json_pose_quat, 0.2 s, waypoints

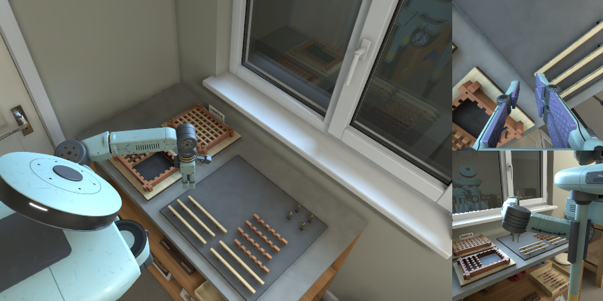R 563 217 98, 0 1 -100, -53 -85 0, 27. Base. Camera 141 -542 1250, 41 52 -75, 81 -58 4
{"arm": {"position": [0.563, 0.217, 0.098], "rotation": [0.003, -0.962, 0.273, 0.001], "gripper": 0.027}, "base": [0.000, 0.000, 0.000]}

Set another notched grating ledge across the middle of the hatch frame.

{"arm": {"position": [0.573, 0.161, 0.098], "rotation": [-0.001, -0.938, 0.348, -0.001]}, "base": [-0.001, 0.000, 0.000]}
